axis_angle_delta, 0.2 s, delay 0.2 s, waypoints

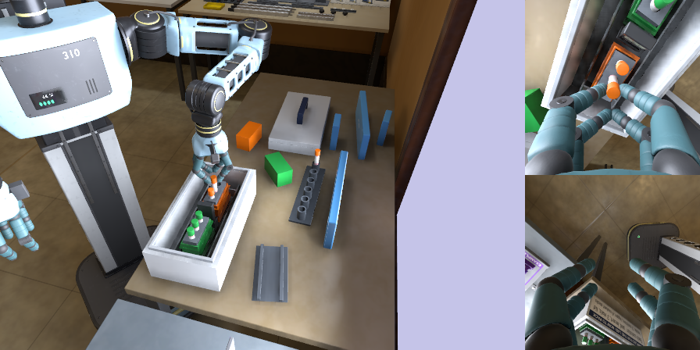R 362 -201 190, 0 0 -100, -100 6 0, 41, tips 19 -29 131, 19 29 131, -19 29 131, -19 -29 131. L 360 225 129, -2 -2 -100, -39 -92 2, 10, tips 18 14 131, 19 -12 131, -19 -6 128, -19 5 128. Base. Camera 984 -86 735, -60 45 -66, 60 80 0

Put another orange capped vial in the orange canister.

right position: 0.0 0.0 0.0; rotation: -0.51 -0.86 0.04 0.5; gripper: 4.1; index: 0.0 0.0 0.0; middle: 0.0 0.0 0.0; ring: 0.0 0.0 0.0
left position: -0.1 -0.1 -1.9; rotation: -0.05 -0.41 -0.91 0.6; gripper: 0.0; thumb: 0.0 -1.0 -0.3; index: 0.0 1.6 -0.7; middle: 0.0 0.8 -0.4; ring: 0.0 -0.9 -0.4
base: 0.0 0.0 0.0
